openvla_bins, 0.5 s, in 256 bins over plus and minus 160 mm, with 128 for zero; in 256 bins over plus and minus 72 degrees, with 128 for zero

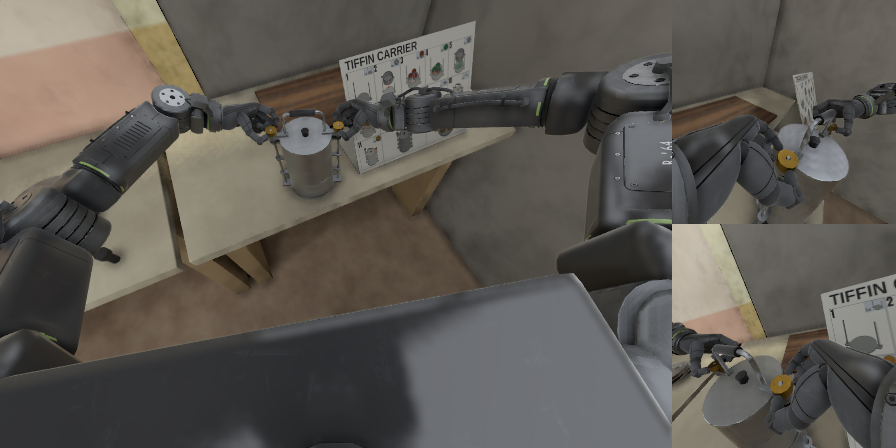R -1 -229 593, -81 46 37, -28 -85 44, 20, tips 13 17 91, 14 61 92, 6 37 62, -8 34 55, -18 33 49. L -147 -214 586, 77 54 33, -39 82 -42, 18, tips 14 -18 91, 14 -61 91, 5 -36 62, -8 -33 54, -18 -33 49. Base. Camera 616, 0 -46 -89

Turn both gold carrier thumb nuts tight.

129 129 128 128 112 96 55 128 129 128 128 128 128 128 128 128 128 128 128 128 128 129 128 127 129 128 112 98 58 128 128 128 128 128 128 128 128 128 128 128 129 128 128 128 128 128 128
